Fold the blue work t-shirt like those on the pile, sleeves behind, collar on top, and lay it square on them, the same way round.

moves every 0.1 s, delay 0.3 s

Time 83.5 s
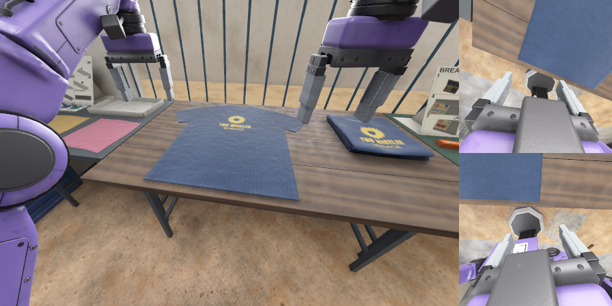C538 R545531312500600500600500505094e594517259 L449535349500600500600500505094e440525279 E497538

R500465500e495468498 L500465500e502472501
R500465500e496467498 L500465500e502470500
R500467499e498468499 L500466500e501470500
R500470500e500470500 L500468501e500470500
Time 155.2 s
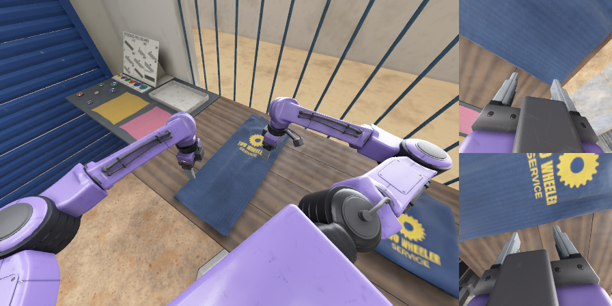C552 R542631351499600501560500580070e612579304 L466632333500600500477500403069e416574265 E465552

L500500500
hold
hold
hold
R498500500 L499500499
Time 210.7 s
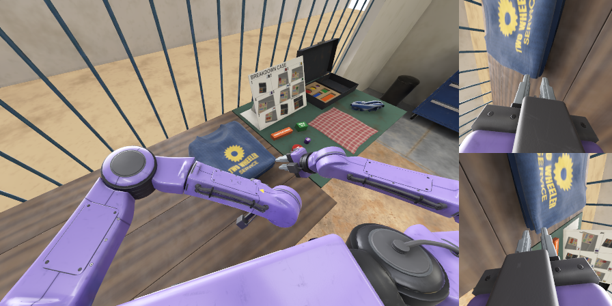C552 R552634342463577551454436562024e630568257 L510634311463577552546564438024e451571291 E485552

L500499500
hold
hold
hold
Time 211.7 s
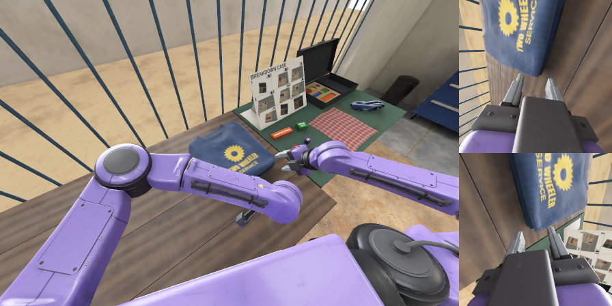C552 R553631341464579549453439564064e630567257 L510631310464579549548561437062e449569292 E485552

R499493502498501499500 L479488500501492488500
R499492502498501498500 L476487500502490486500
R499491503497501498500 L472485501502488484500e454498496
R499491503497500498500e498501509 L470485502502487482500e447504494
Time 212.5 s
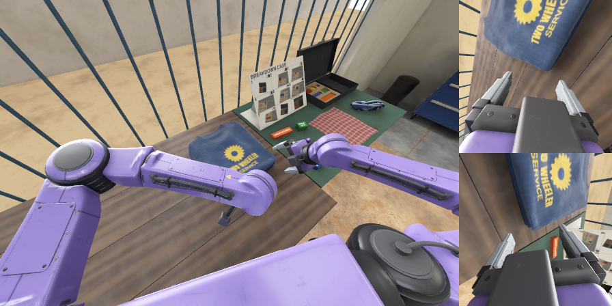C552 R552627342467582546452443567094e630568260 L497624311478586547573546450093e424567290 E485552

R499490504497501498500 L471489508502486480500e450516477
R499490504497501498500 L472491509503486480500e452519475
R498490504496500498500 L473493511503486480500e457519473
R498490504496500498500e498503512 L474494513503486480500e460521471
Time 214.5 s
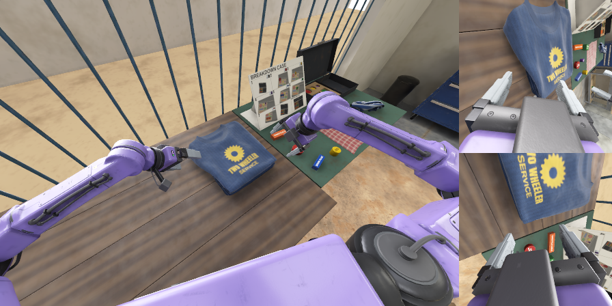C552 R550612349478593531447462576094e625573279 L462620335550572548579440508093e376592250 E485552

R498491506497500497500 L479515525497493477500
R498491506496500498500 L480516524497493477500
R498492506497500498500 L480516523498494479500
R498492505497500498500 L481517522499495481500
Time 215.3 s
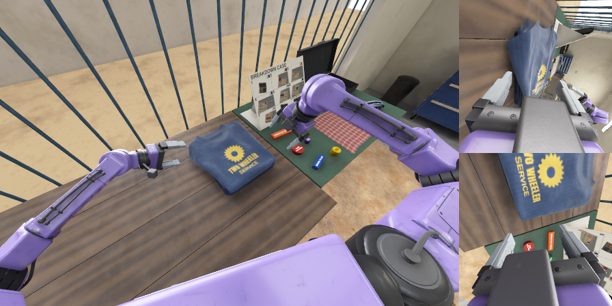C552 R548606353483596524445470578094e621574288 L450629350573544552538410523093e378604244 E485552

L492516508505500494500e506508503
L495511505503500496500e504505503
R500499500
R500499500
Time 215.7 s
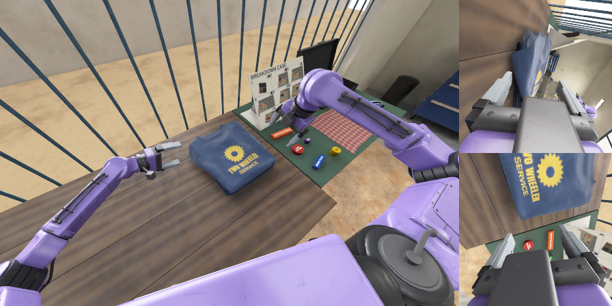C552 R548605354485596522444473579094e619574291 L445636355578530555524405518093e382611244 E485552

hold
hold
hold
L501500499
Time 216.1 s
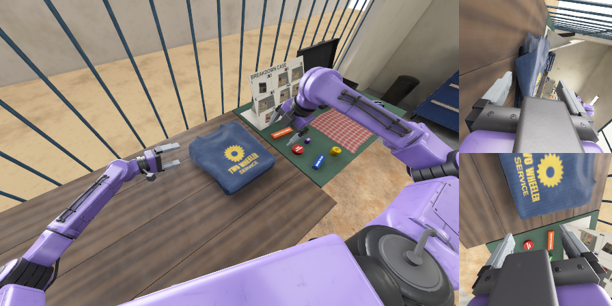C552 R548604354485596521444474579094e619574292 L444639357579526556521403515093e383612245 E485552

L503501497
L506502495
L509502493
L511503491500500501500
L513503490
L515504489
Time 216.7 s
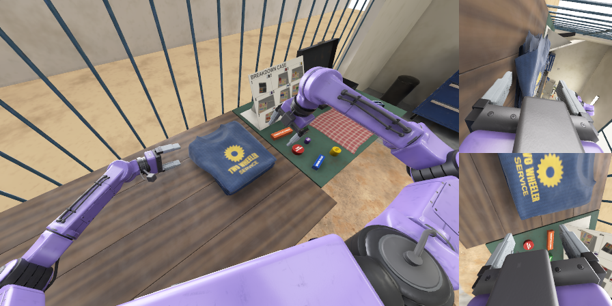C552 R548604354485596521444474579094e619574292 L444639356579526556521403515093e383612244 E485552

L516504489499500501500
L516504489
L516503490
L516504491
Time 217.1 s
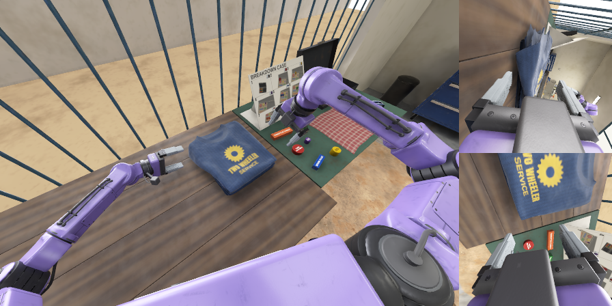C552 R548604354485596521444474579094e619574292 L449641353578527556522404515093e382612242 E485552

L516503493500500501500
L516504494
L515503496
L513503497499500501500
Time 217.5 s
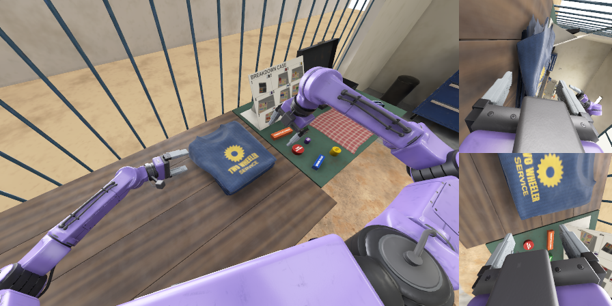C552 R548604354485596521444474579094e619574292 L454642349578528556523404516093e381612241 E485552

L513502499
L513502502e504502506
L515502505e507505509
L516502508
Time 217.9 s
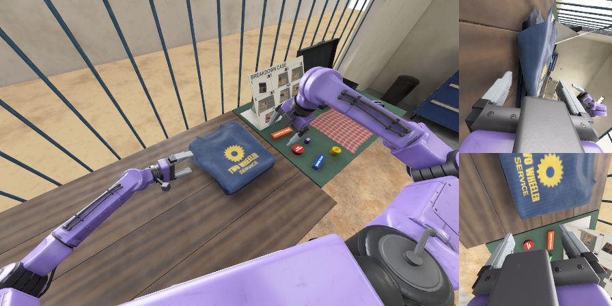C552 R548604354485596521444474579094e619574292 L458643348578529556523404516093e381612242 E485552

L517501511
L517501512
L514501511
L509500510
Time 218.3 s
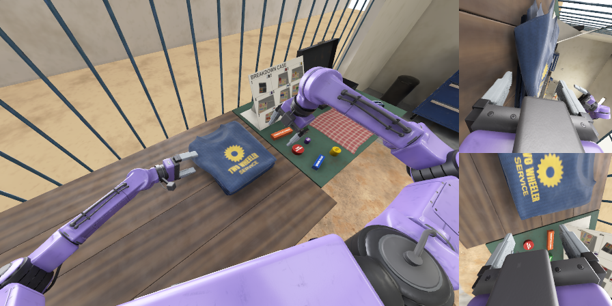C552 R548604354485596521444474579094e619574292 L464643350578529556524404517093e384613246 E485552

L502498511
L495496514501500499500
L491493516
L489493516501500498500
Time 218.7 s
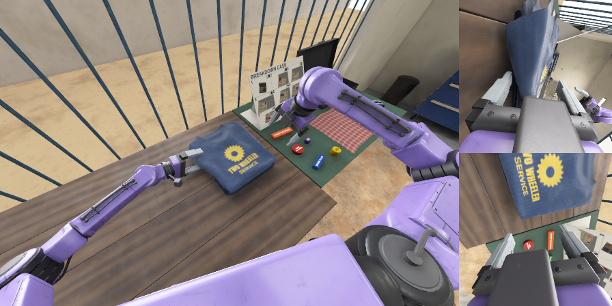C552 R548604354485596521444474579094e619574292 L468644353578529556524404517093e386613250 E485552

L488492515
L488492514501500498500
L489491514
L489490513502500498500
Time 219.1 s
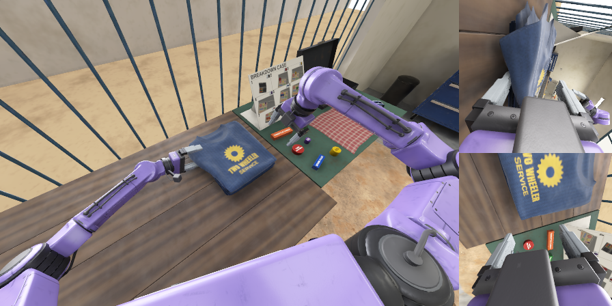C552 R548604354485596521444474579094e619574292 L466642358578528556523404516093e388613252 E485552

L491490511e505503504
L492490509502500498500e505503502
L494489507502500498500e504502502
L495489505502500498500
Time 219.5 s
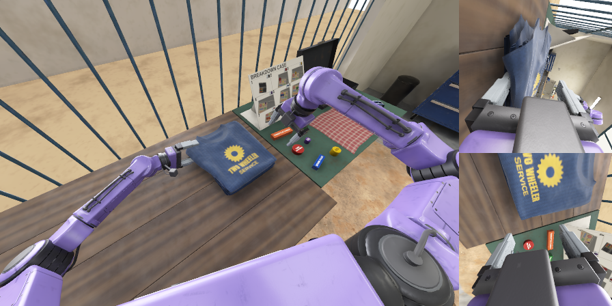C552 R548604354485596521444474579094e619574292 L462639362579526556521403515093e389613254 E485552

L496490504501500498500
L498491503501500498500
L498493502
hold
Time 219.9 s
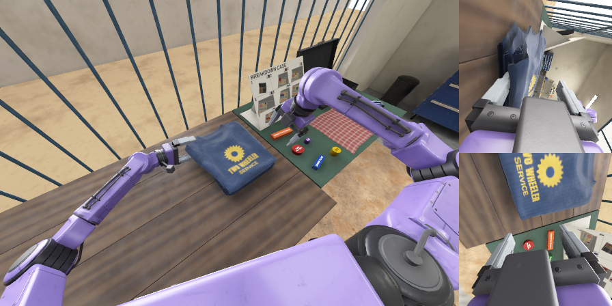C552 R548604354485596521444474579094e619574292 L460636365579523556519403513093e390614255 E485552

hold
L500499500
hold
hold
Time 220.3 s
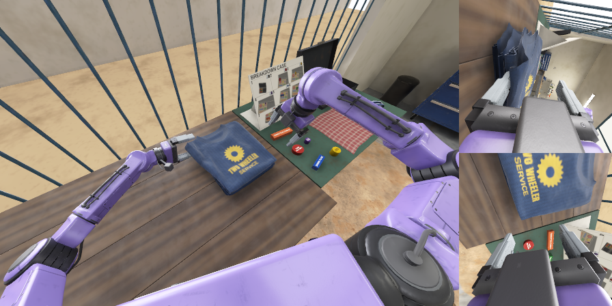C552 R548604354485596521444474579094e619574292 L459634366580521557517402512093e390614255 E485552

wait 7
L501500501
L503500502
L505499503501500499500
L506499504
L507499505
L507500506
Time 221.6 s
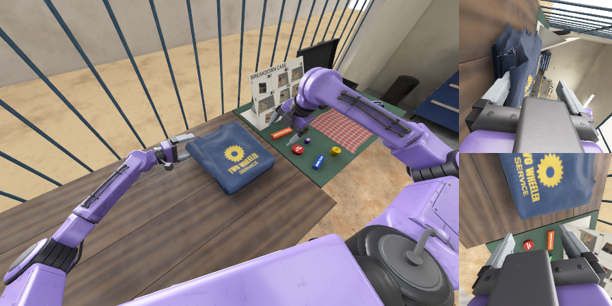C552 R548604354485596521444474579094e619574292 L460634366580521557517402512093e391614256 E485552

L507500506
L507500506
L507499506501500499500
L507499506
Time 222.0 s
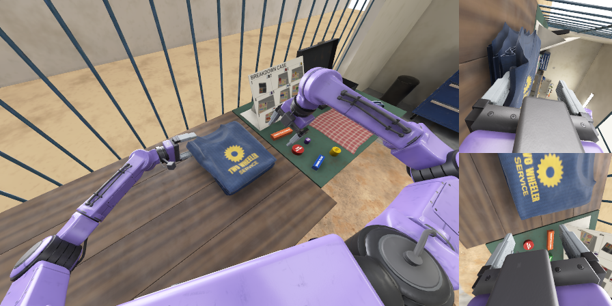C552 R548604354485596521444474579094e619574292 L462634367580520557516402511093e392615257 E485552

L507499505
L508500505
L508500506500500499500
L507501506
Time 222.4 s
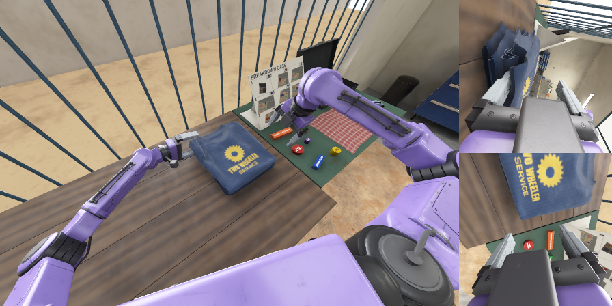C552 R548604354485596521444474579094e619574292 L464633369580519557516402511093e394615259 E485552

L507500506
L507500505501500499500
L506500505
L505500504
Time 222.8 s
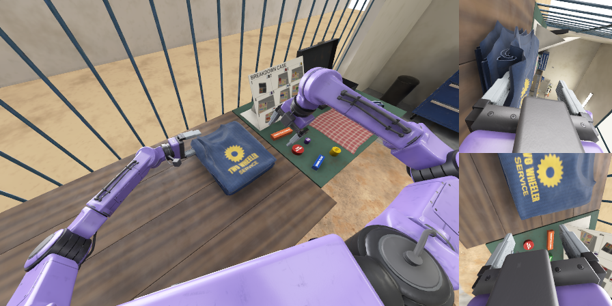C552 R548604354485596521444474579094e619574292 L466633371580518557515402511093e396615261 E485552

hold
hold
hold
hold
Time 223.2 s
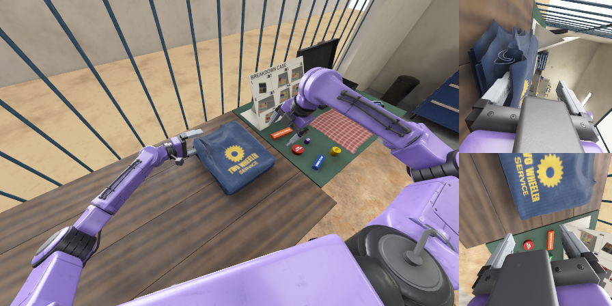C552 R548604354485596521444474579094e619574292 L468633373580517557514402510093e398616262 E485552

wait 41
L500500501
L499500502
L498499504
L497499506
L495499508e506502504
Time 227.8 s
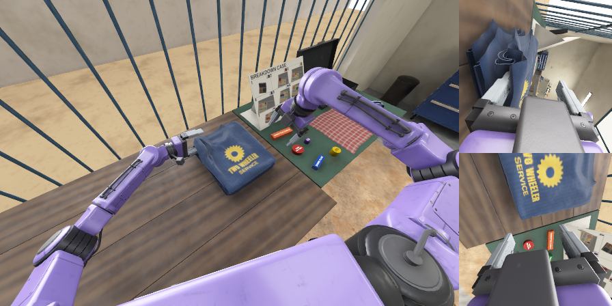C552 R548604354485596521444474579094e619574292 L469634373580517557514402510093e398616263 E485552

L494500510
L492501511
L492501512
L491500512
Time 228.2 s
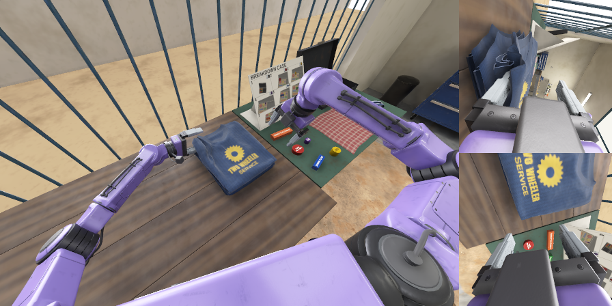C552 R548604354485596521444474579094e619574292 L467633376580517557514401510093e400616264 E485552

L491500512
L491501512
L491500512
L491500511
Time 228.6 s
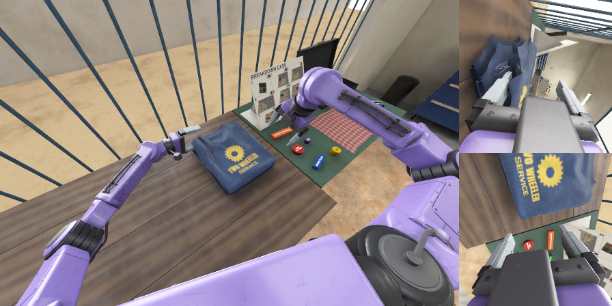C552 R548604354485596521444474579094e619574292 L465633379580517557514401510093e402615266 E485552

L490500511500499500500
L490501511
L490500512
L489501512
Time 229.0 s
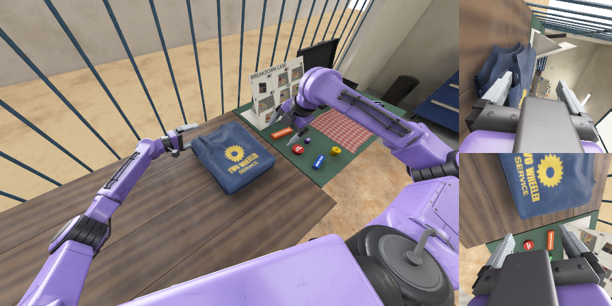C552 R548604354485596521444474579094e619574292 L462633383580517557514401510093e404614269 E485552

L490501511
L490501511
L490500510
L490500510
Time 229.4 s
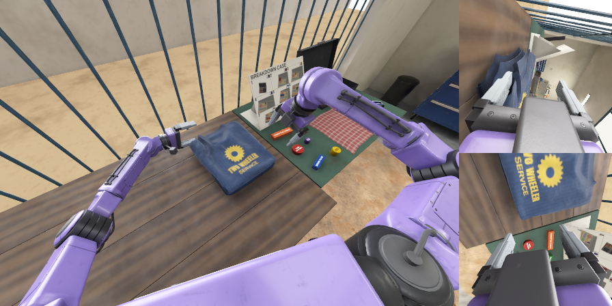C552 R548604354485596521444474579094e619574292 L458634387580517557514401510093e407612273 E485552

L489500510
L491500509
L492501507e506489509
L495500505e503490507
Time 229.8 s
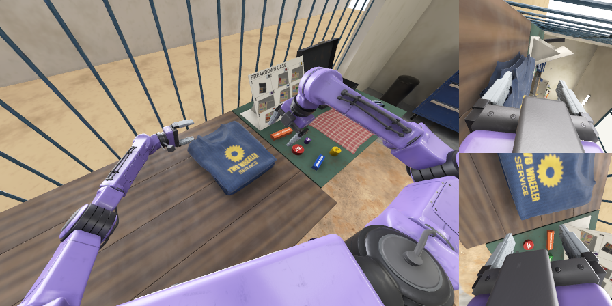C552 R548604354485596521444474579094e619574292 L455634390580517557514401510093e409610275 E485552

L496501503
hold
hold
hold
